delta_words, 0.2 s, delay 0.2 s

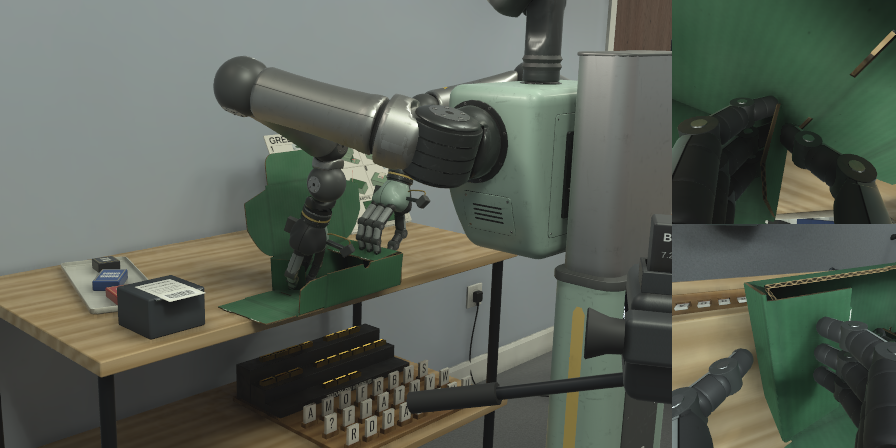R 102 466 1817, -26 93 -25, -65 -36 -67, 50, tips 0 -35 145, 23 34 148, 0 33 147, -23 32 147. L -80 515 1712, -28 93 23, -37 11 -92, 0, tips 0 5 143, 23 -13 146, 0 -10 147, -23 -8 147. Base. Camera 1302, 0 22 97, 100 -1 0

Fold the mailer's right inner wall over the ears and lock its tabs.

R right 14 down 3 near 10 tipaway 1 cw 8 tipright 1 close 1t500500500i500497499m500498500r500501500 L down 8 near 1 tipaway 0t500485492i500501500m500513495r500513494 B500500500
